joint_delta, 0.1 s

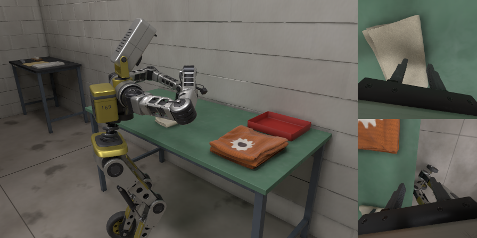R joints 98 71 -71 132 -70 108 -66, 298 -261 1033, 0 0 -100, -76 -65 0, 59. L joints 88 36 -101 102 84 -91 59, 422 169 855, -4 20 -98, -15 -97 -19, 46. Torso joints 372. Base. Camera -241 -1408 1506, 36 86 -36, 92 -40 -2

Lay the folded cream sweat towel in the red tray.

L500495492498496504596500 B500500500
